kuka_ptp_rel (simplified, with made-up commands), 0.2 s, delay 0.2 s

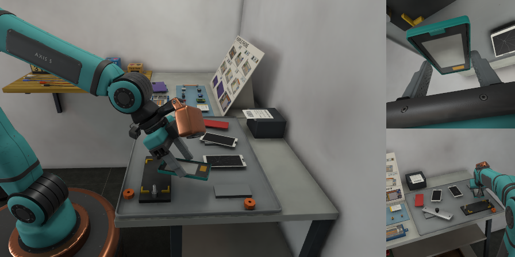R joints 24 -20 132 -4 32 6, 513 -207 83, 52 -27 -81, 45 89 -1, 62. Camera 404 -705 473, 22 85 -49, 97 -23 3

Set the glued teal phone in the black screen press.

PTP_REL {A1 -3.25, A2 -0.41, A3 0.14, A4 -8.00, A5 4.48, A6 15.66}
GRIP(56.5)
